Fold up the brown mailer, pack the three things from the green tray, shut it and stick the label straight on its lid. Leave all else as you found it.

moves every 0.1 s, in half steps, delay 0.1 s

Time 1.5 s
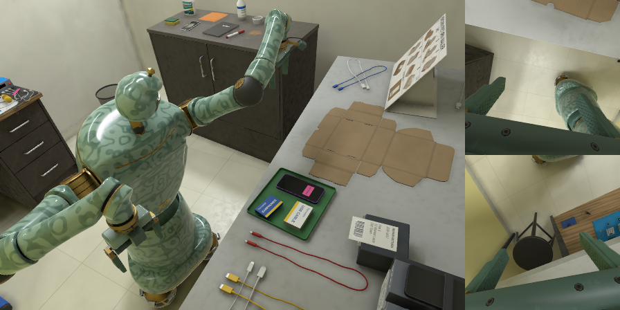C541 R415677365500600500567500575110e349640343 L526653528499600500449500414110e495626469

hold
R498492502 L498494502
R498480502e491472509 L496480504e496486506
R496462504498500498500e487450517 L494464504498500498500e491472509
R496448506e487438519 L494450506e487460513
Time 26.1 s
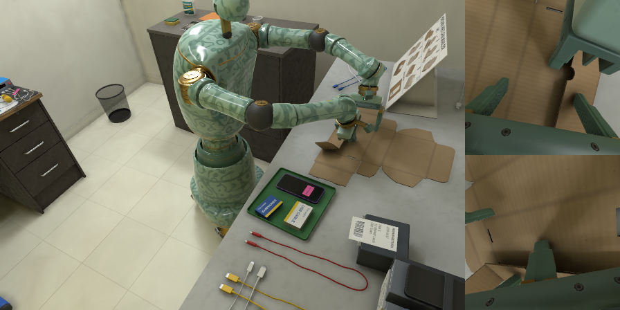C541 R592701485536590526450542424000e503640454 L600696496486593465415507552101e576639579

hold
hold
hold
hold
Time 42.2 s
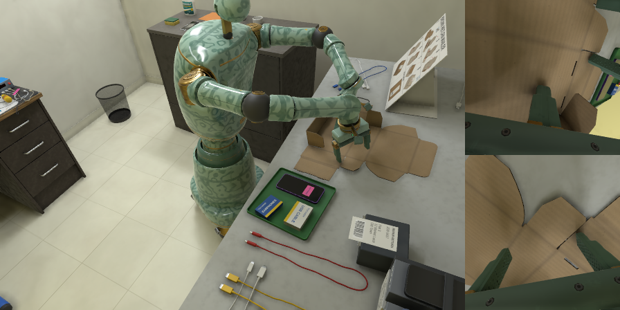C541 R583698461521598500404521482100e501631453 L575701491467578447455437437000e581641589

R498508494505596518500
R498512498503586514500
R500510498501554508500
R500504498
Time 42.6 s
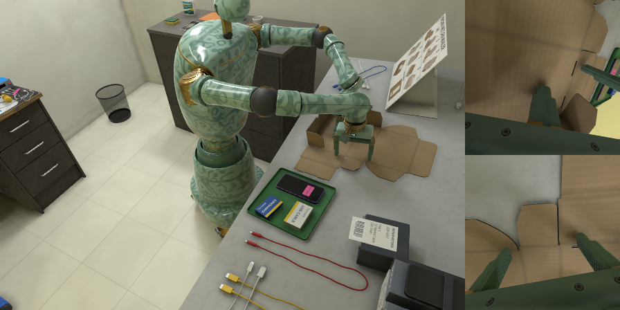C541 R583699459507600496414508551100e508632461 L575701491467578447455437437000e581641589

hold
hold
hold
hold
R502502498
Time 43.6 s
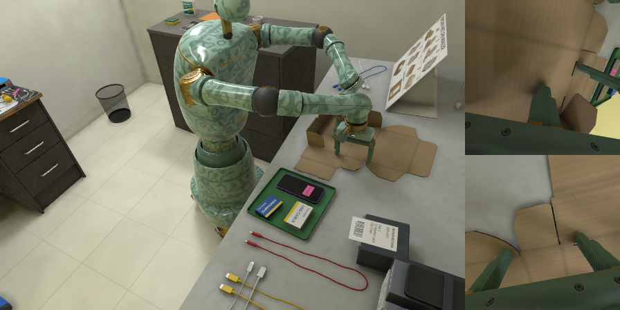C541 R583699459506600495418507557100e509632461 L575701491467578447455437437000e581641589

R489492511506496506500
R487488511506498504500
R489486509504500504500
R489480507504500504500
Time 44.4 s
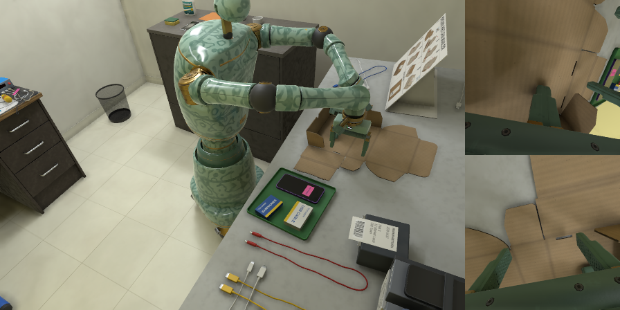C541 R578692463500600499417501556100e506627460 L575701491467578447455437437000e581641589

R475474516506500506500
R473478518505500508500
R471482518505500508500
R468488520503500508500e486480493
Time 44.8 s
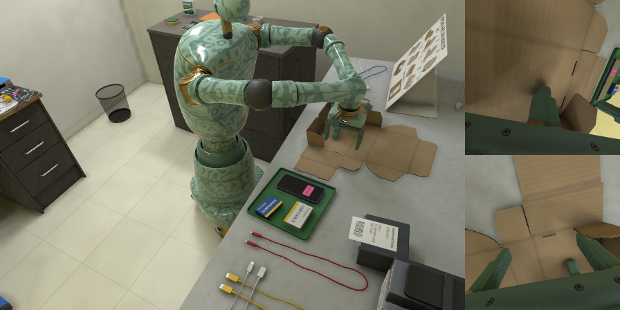C541 R572687467497600502417496556100e503623458 L575701491467578447454437437000e581641589

R466492522504500506500e483478491
R468500522e481490485
R473506518
R485510511496500496500
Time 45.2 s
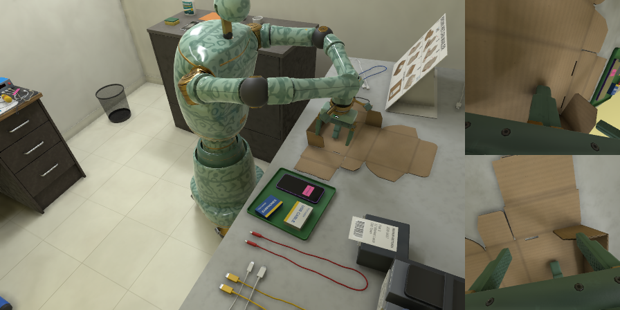C541 R565685471493600504418492556100e499619455 L575701491467578447454437437000e581641589

R496514506493500491500
R498520502493500491500
R500524502495500492463
R498528500
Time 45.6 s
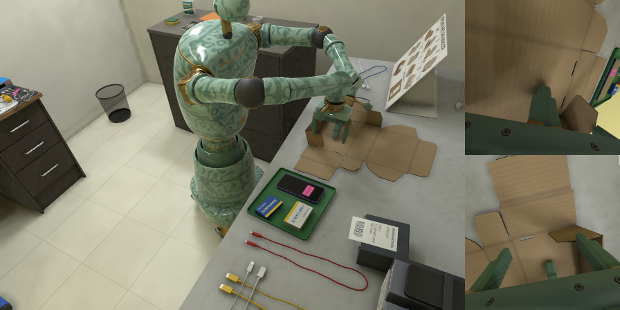C541 R563685473498600501418497556099e497618453 L575701491467578447454437437000e581641589

R500526500
R504516504
R505516510 L500516504
R511516519 L509496515508502497500e500478500
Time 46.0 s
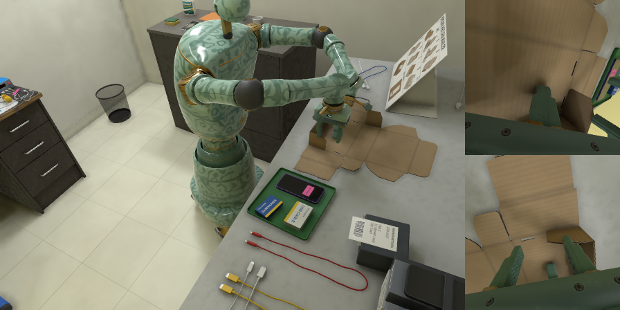C541 R564687473500600500417500556061e496619452 L575701491467578447454437437000e581641589

R514516525 L518472529513502493500e501454508
R518516527 L531440544517500489500e501438520
R516516525498500498500 L538418555519500487500e502440528
R511516515 L547422566521500487500
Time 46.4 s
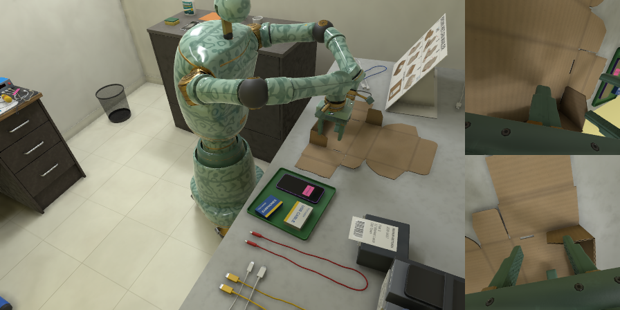C541 R566687477499600500417499556062e499619455 L578694497470583453452444433000e581633592

R506516506498500498510 L553436574521500487500
L557442578521502487500
R504514502 L558452582521502487500
L562474587521500487500
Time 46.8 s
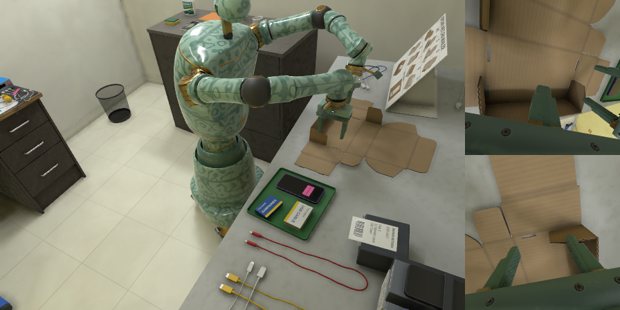C541 R567687479498600500417498556072e501619456 L589679512478591465447459426000e581622600

L566496591521500487500e499482538
L567512593521500489500e500488534
L567516593521500487500
L566520591521502487500
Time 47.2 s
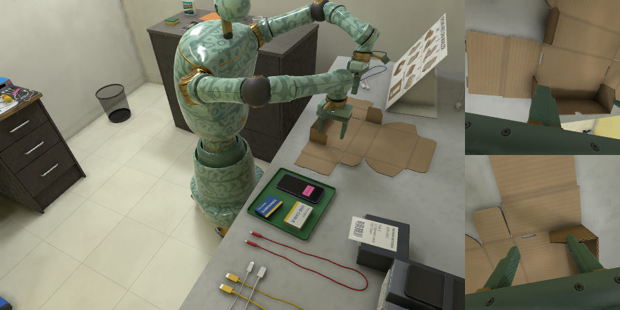C541 R567687479498600500417498556072e501619456 L603677531487597479444475421000e581617609

L562528591521500487500
L550550584519500489500
L537570575517500491500
L524568560510500495500
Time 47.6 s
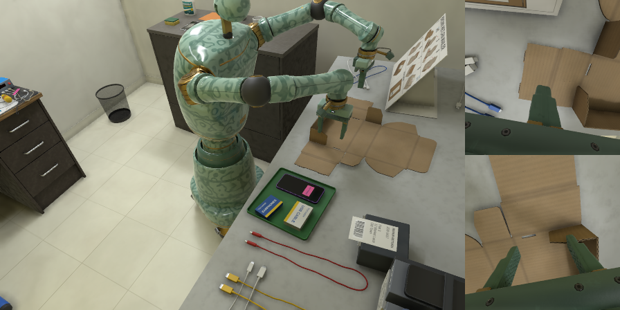C541 R567687479498600501417498556072e501619456 L615684550495600493442491419000e582619616

L517552543
L508526523
L504508506
L500500500
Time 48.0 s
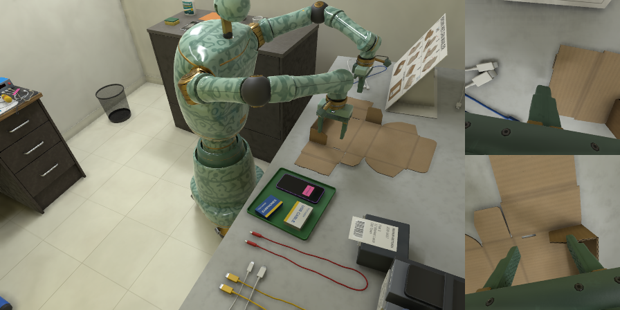C541 R567687479498600500417498556072e501619456 L619695560497600497442496419000e583625621

hold
R502510500498500496500 L500496498
R504494494498494496500 L497470490496500502500
R509476487496482494478 L489442479490500505500e494472502
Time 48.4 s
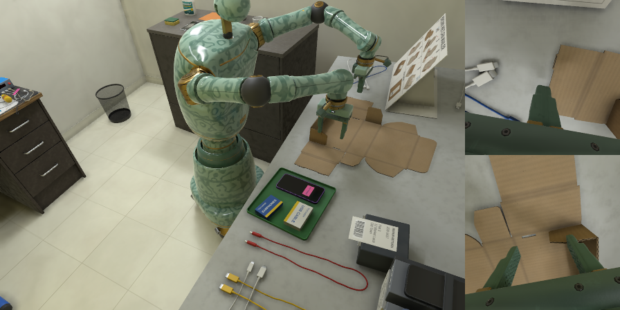C541 R567687479499600501417498555072e501619456 L619694559497600497442496419000e583625621

R514474473495454488500 L477422462485500509500
R519488459493426483500 L462418443481500513500
R522504449489414485500 L446444420479500513500
R524516450485414487500 L435478407481500513500
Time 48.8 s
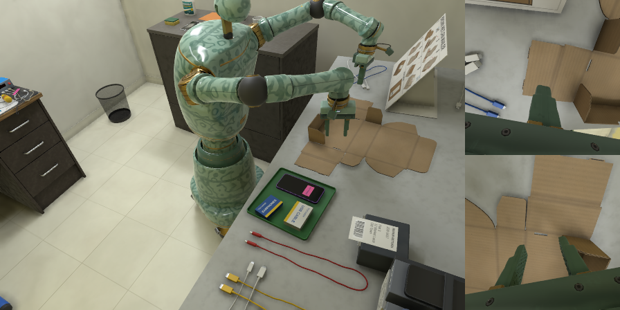C541 R571683472507600498402508517050e498617455 L613678549490598484443482420000e581618620

R522524451483414487500 L429492401481500513500
R517532453483414487500 L427494400481500513500e501504458
R513540457479414488500 L425504400479500513500e501508456
R513544461477418488500 L427516400479500515500e501518454
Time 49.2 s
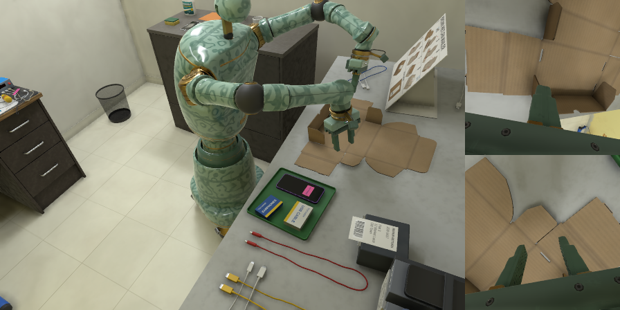C541 R575689462519598493413514452050e496621451 L598676528482594471445466424000e582618612

R512538469481436491500 L433532405479500513500
R508532473486458495500 L437552407479498513500
R503518484494480498500 L440570415479498513500
L447580428479500513500
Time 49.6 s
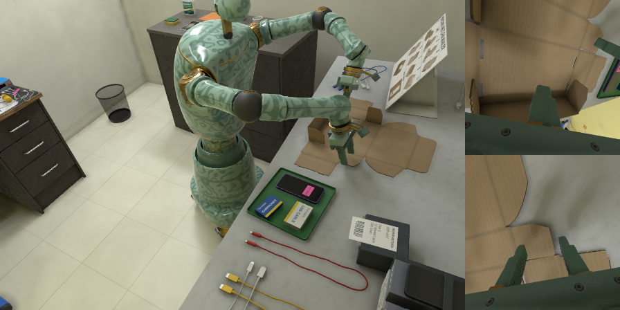C541 R577697455527596491441509420050e494626448 L584684507473587458450450430000e582624602

R500498500 L460574445481500511500
L473562464485498507500
L487544483e499528490
R498500502 L496530498
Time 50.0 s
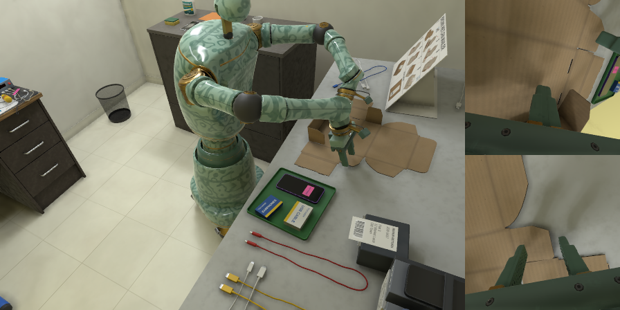C541 R578697455527596491442509419050e494626448 L576699497467579449454439435000e582638595

L500522502498500500500
L500522504
L500524504
hold
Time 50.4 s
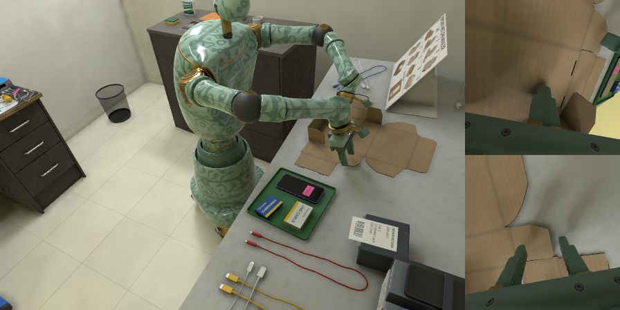C541 R577697455527596491442509419050e494626448 L576701497467578447454438437000e582641595

hold
R504510504504498498500
R503520508508496497500
R505520510510496495500
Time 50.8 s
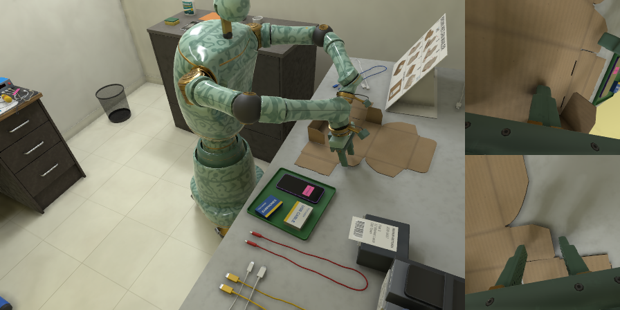C541 R578699456528596493442511419050e494627447 L576701497467578446454437437000e582641595

R507512511508498495500
R507504511
R509504513
R509498513506498498500
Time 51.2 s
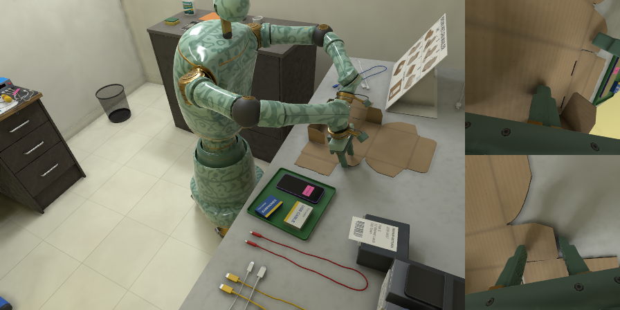C541 R578700457531595497444516419050e493630446 L576701497467578447454437437000e582641595

R507490509510498495500
R509478511511500491500
R513468515511500491500
R515462521513498491500
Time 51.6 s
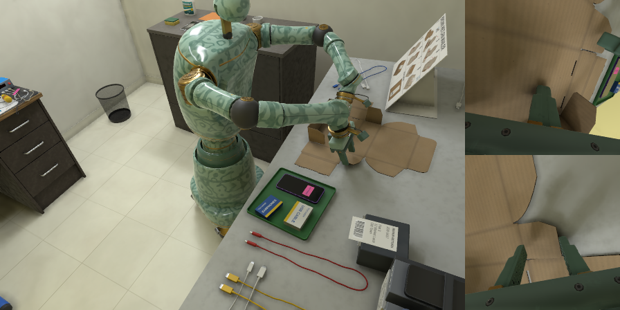C541 R579697458534594502444522420051e492630446 L576701497467578447454438437000e582641595

R518462525515498491500
R522466532513498493500
R525468536509500493500
R529472542506500496500
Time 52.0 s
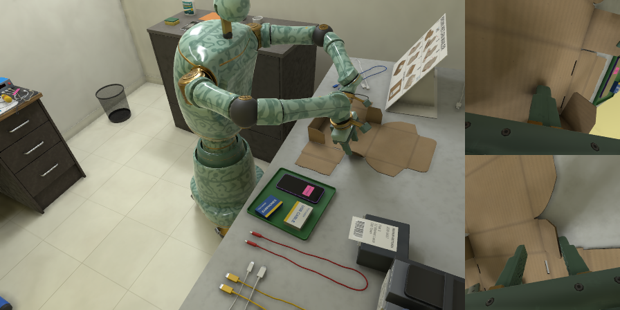C541 R583689464539592510446532422050e491629445 L576701497467578447454437437000e582641595

R533478544
R537494549
R537510549
R531530542
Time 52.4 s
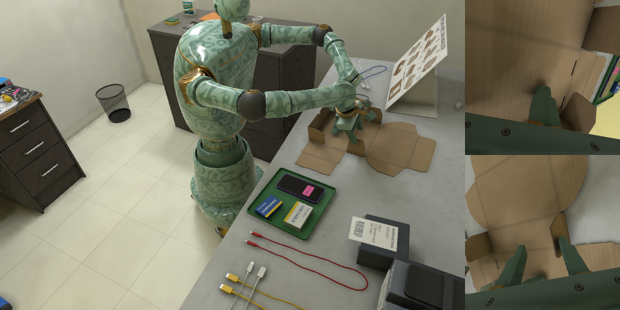C541 R590686474540591512446533422050e498628451 L576701497467578447454437437000e582641595

R523542536
R518550525
R513548517
R508530507e508510507
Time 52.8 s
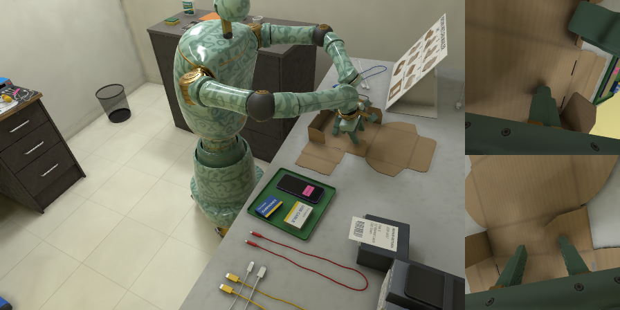C541 R595695481539591512446533422050e504632456 L576701497467578447454437437000e582641595

R500508500
R489488483498500500500
R478474466498502504526
R471476452499510510500
